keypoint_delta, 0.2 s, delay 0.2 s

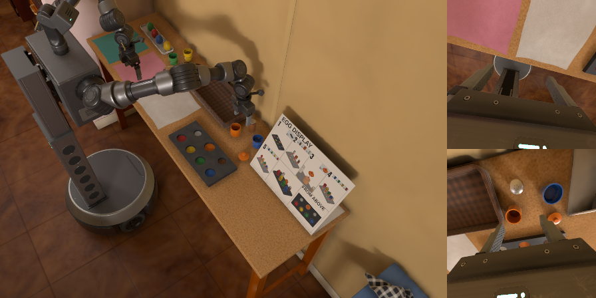R 97 1350 1131, 1 100 0, 60 0 -80, 73. L -423 1284 1366, 0 100 0, 60 0 -80, 110. Camera 1486, 1 82 58, 100 -1 0

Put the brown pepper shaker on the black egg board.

R502510504524500507507499506 L500500500
